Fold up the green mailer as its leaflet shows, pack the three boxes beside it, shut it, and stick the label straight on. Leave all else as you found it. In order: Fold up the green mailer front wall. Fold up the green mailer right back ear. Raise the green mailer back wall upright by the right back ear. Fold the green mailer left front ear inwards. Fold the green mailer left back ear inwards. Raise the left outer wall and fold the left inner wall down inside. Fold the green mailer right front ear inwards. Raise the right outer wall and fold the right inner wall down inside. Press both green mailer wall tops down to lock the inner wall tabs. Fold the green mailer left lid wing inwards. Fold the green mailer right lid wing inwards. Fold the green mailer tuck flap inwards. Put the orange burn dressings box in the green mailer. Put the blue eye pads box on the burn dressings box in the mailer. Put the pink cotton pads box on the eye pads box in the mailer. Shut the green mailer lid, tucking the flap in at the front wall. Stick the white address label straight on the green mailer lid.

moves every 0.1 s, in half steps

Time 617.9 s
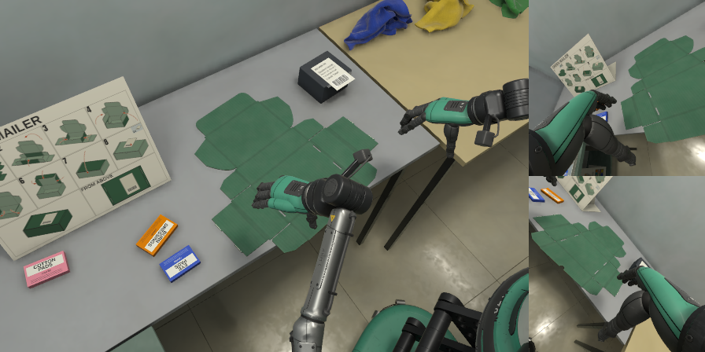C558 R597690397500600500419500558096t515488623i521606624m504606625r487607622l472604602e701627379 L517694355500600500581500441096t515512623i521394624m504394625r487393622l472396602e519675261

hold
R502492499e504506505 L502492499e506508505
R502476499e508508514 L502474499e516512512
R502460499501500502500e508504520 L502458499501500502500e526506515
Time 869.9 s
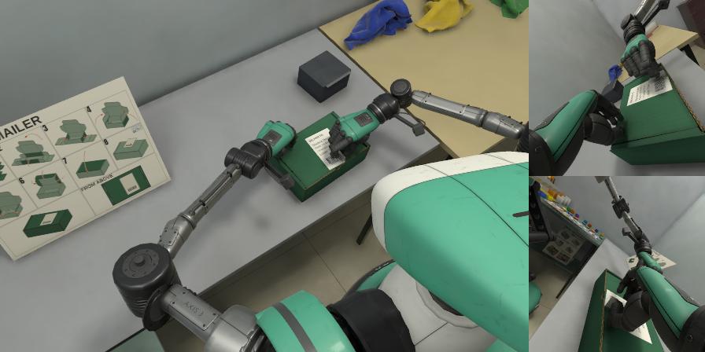C558 R552723409460588477424453454009t517530606i518564608m506543574r490540566l478539559e648671381 L520723415521591537445542428006t515463624i521442626m504442625r488442622l472439609e455670309

R504504505502500499500t500498499i501494498m500500499r500500499
R504504505t500498500i500499500m500500501r500500501
R504504505t500500499i500499500m500500501r500500501
R504504505t501508498i501495498m500500498r500500498l500500498
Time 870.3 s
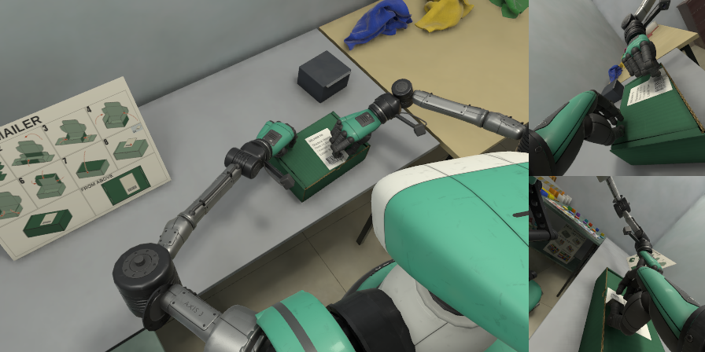C558 R553723410460589477424454454008t517529606i518561607m506543575r490540566l478539559e648671381 L520723415521591537445542428006t515463624i521442626m504442625r488442622l472439609e455670309

R502504506499500498500t500501500i499501500m500500499r500500499l501500500
R501504504t500501500i500499500 Lt499517502
R501504504t500499501i499503501m500500501r500500501l500500501
Rt500500501m500500501
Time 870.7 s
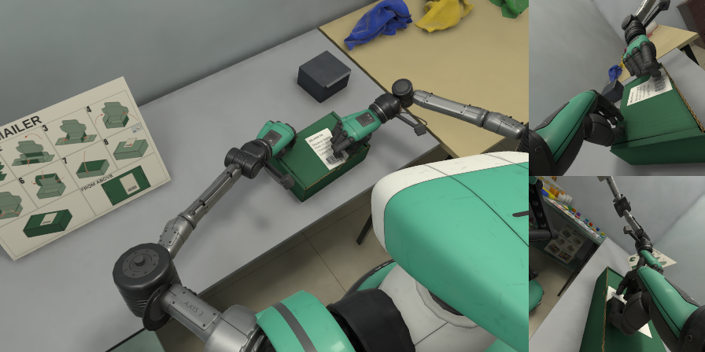C558 R554724410461589477424455454004t518532606i518560607m506543574r490540566l479539559e648671381 L520723415521591537445542428006t515464623i521442626m504442625r488442622l472439609e456670309

hold
Lt499516503
L499524498
Lt499516504
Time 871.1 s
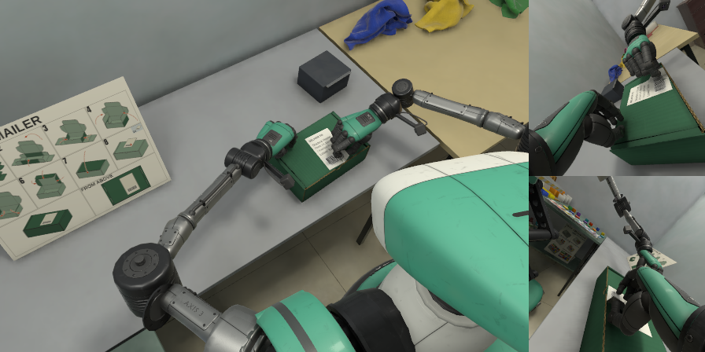C558 R554724410461589477424455454005t518532606i518561607m506543574r490540566l478539559e648671381 L520723415521590537446542428007t515464623i521442626m504442625r488442622l472439609e456670309

R501502502501500498500t500505500i500496501
R501506502503500495500 Lt499516504
R501508504503500495500i501495500 Lt499516503
R502508506503500495500i501494500
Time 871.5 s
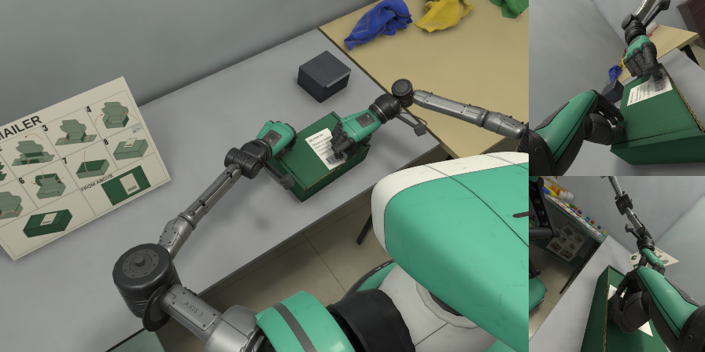C558 R554725410463590479423457453000t518537606i518558608m506543574r490540566l478539559e648670381 L520723415521590537446542428006t515463624i521442626m504442625r488442622l472439609e455670309

R502506506t500501500i501494500
R504506505501500498500t500501500i500495499
Rt500502500
Rt500504500i500499500
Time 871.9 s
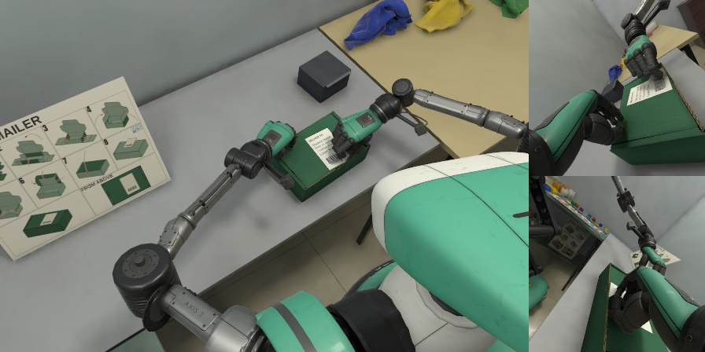C558 R555726411465591480422459453000t518538607i519552608m506543573r490540566l478539559e648670381 L520723415521590537446542428006t515463624i521442626m504442625r488442622l472439609e455670309

R499504502t500500499i500499499
Rt501502498i501496498m500501500r500500499l501500499
R499504502t501504496i501494496m500500497r500500497l501500497
Rt501506496i501494496m500500497
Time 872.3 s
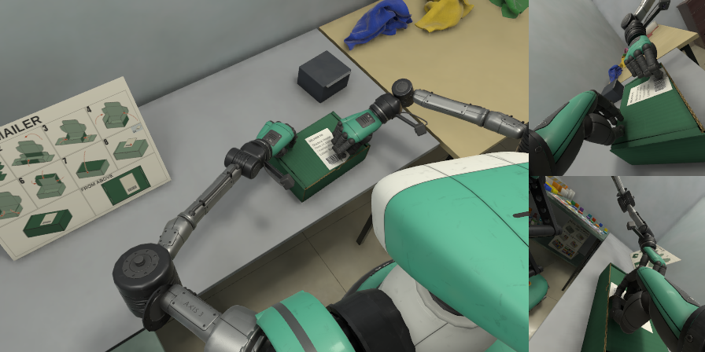C558 R555726411465591480422459453000t518539606i519551608m506544573r490540565l479539559e648670381 L520723415521591537445542428006t515463624i521442626m504442625r488442622l472439609e455670309

Rm500500497r500500497l501500497 Lt499517503
Ri501494497m500500497r500500497
Rt500506498m500500497r500500497l500500498
R499502504495500497500m500500497r500500497l500500498
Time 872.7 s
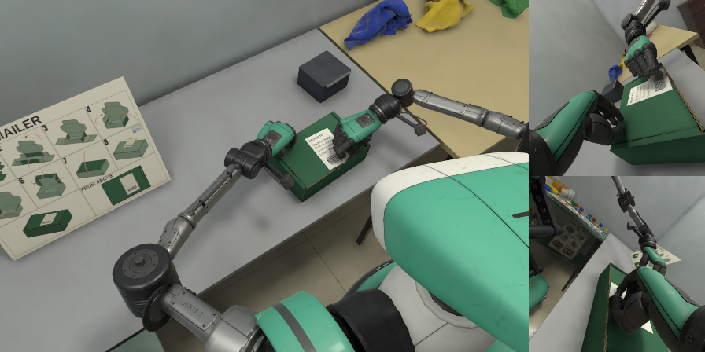C558 R555726410465591480422459453000t518539605i519551607m507544568r490540561l479540555e648670381 L520723415521590537446542428006t515463624i521442626m504442625r488442622l472439609e455670309

R500500506485500492500m500500497r500500497l500500498
R498498507479500487500
R496498507479500486500m500500497r500501498l500501498
R496496507479500487500
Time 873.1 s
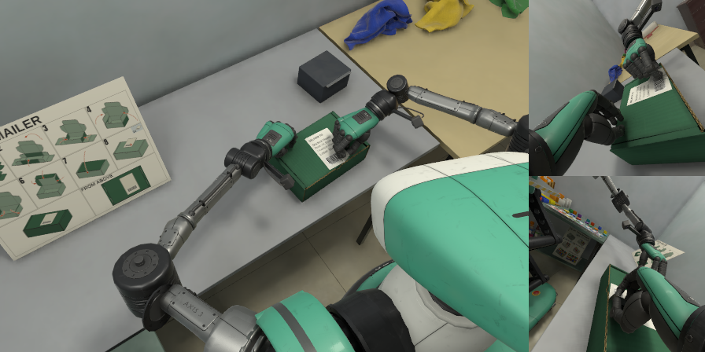C558 R555725410471591470419459457000t518539606i519551608m507544565r490540558l479540553e643671383 L520723415521590537446542428006t515463624i521442626m504442625r488442622l472439609e455670309

R496494507482500489500t501507496i502493495m500501498
R495490506485500492500r499501499l500501499
R495488506488500493500
R496488507489500493500 Lt498518503
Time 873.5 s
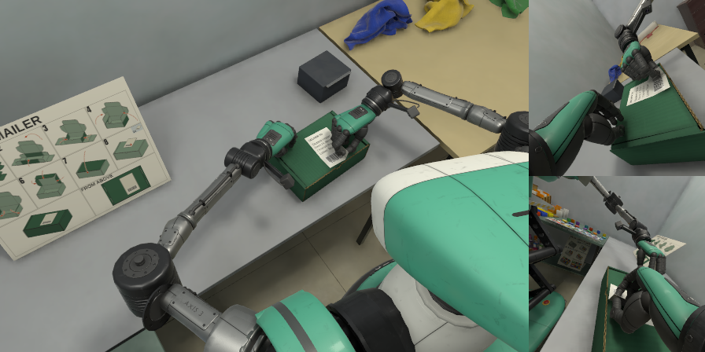C558 R555724411477588458417460462000t517539607i519550608m507545563r490541557l478541551e639672385 L520723415521591537446542428006t515463624i521442626m504442625r488442622l472439609e455670309

R496488507492500494500r500502499
R496486507492500494500 Lt499518503
R498486507490500495500
R497488505493500496500e490490507 L501526498t501519503
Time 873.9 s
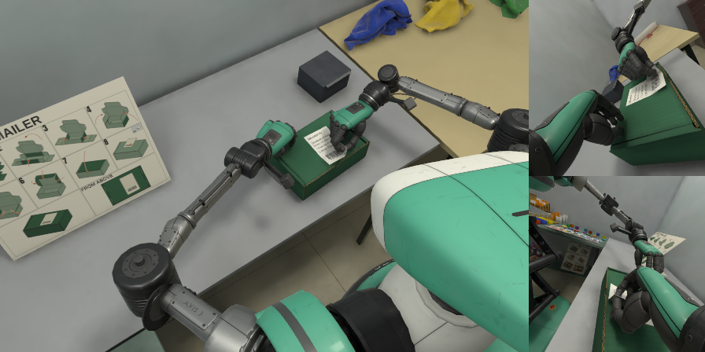C558 R554722412481585451415461465000t517539607i519550608m507545563r490543556l478541551e635672387 L520723415521590537446542428005t513462624i521442626m504442625r488442622l472439609e455670309

R499490504 L501526496
hold
L503524497t502520504
Lt503520504
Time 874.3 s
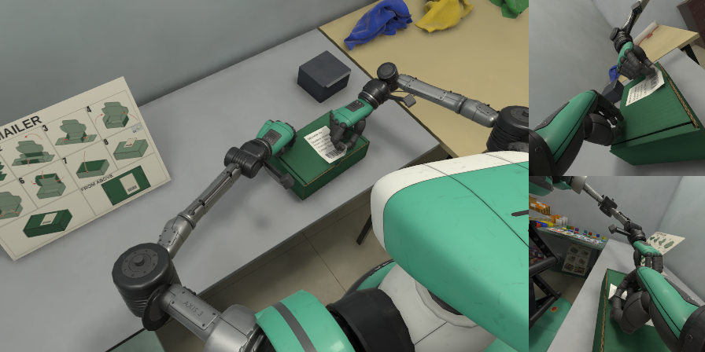C558 R554721412482585450414461465000t517539607i519550608m507545563r490543556l478541551e635670387 L520722415521590537445542428005t512462623i521442626m504442625r488442622l472439609e455670309

hold
L501526496t504520503
R501498502
R501502502
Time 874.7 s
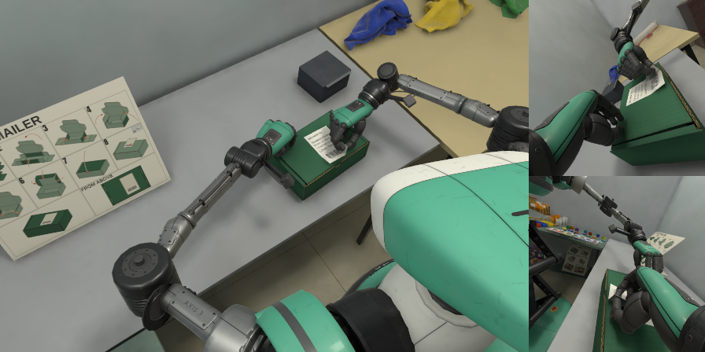C558 R554721412482585450414461465000t517539607i519550608m507545563r490543556l478541551e635670387 L520722415521590537445542428006t513463623i521442626m504442625r488442622l472439609e455670309

R502508499502500501500 L501524496
R501510498
R501510498502500501500
R501510498502498501500
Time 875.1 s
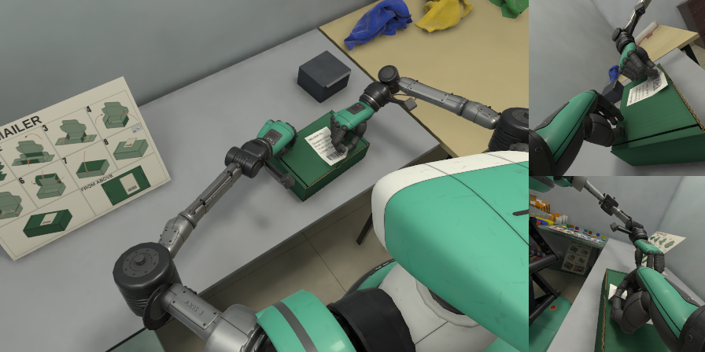C558 R555723411481585451415461465000t517539607i519550608m507545563r490543556l478541551e636671387 L520723415521591537445542428007t515464624i521442626m504442625r488442622l472439609e456670309

R501510498502498501500
L501522496t501518504
R499504498 L501522496t501517504
R500504500500500500500 L499524496t501517503
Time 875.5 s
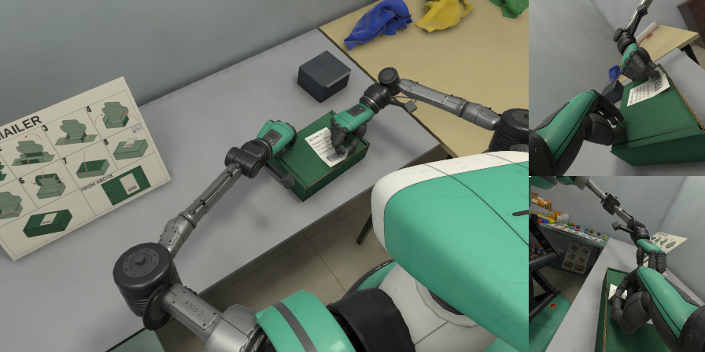C558 R555724411481586452415461464000t517539606i519550608m507545563r490543556l478541551e636671386 L520723415521590537446542428007t516464624i521442626m504442625r488442622l472439609e456670309

hold
Lt500517502
hold
L501516496
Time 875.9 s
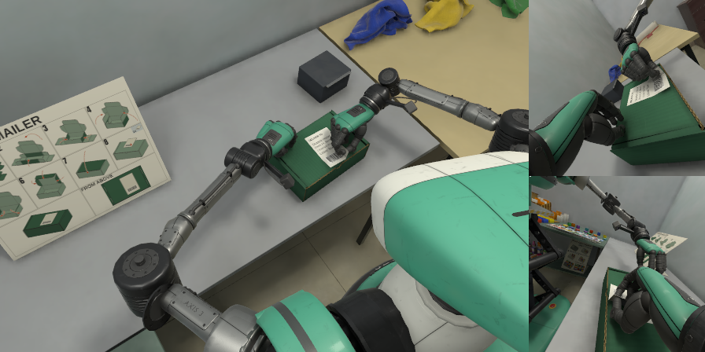C558 R555724411481586453415461464000t517539606i519550608m507545563r490543556l478541551e636671386 L520723415521590537446542428006t516463624i521442626m504442625r488442622l472439609e456670309

L501508496
L505502496499500498500
L509500495503500497500t500516503
L519502492507500496500t500512502
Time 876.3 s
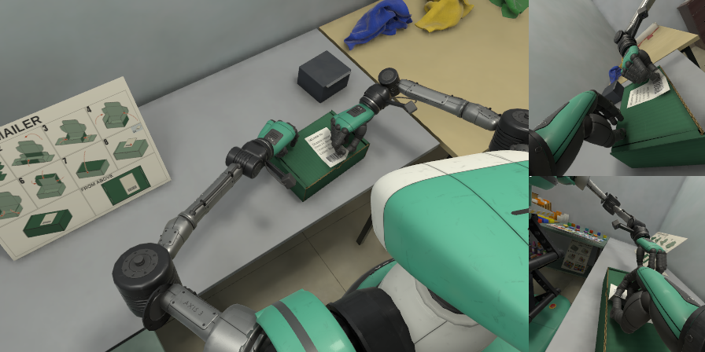C558 R555724411481586452415461464000t517539606i519551608m507545563r490543556l478541551e637671386 L521722415521590537446543428012t515469625i521442626m504442625r488442622l472439609e455670309

L528504489510500493500t501508502
L536506489512500490500t503505501
L539508490514500490500t504501501
L539510490514500490500t505499500
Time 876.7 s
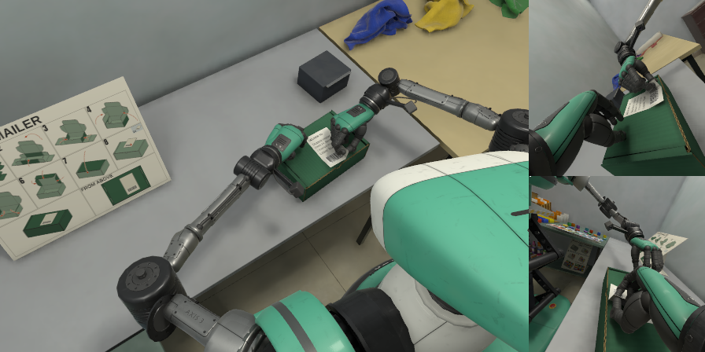C558 R555724411481586453415461464000t517539606i519550608m507545563r490543556l478541551e637671386 L528721413527585546449553432016t512473626i521442626m504442625r488442622l472439609e457678305

L533512492512498490500t505498500
L522516495t504498500
L510518497503500497500t503498500
L504516499t502500500
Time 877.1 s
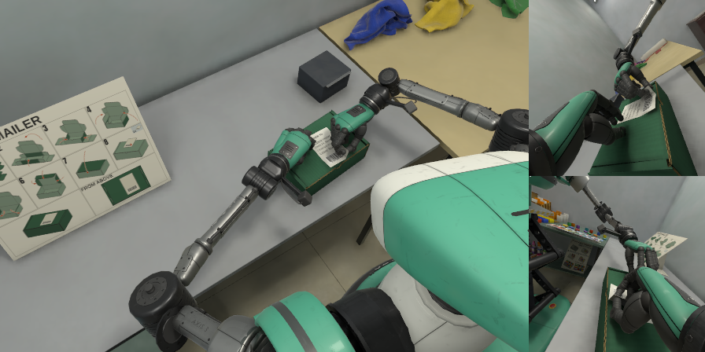C558 R555724411481586453415461464000t517539606i519550608m507545563r490543556l478541551e636671386 L533722412530580551452559435008t515465625i521442626m504442625r488442622l472439609e460686302

Lt502501500
hold
hold
L502508501t501505501
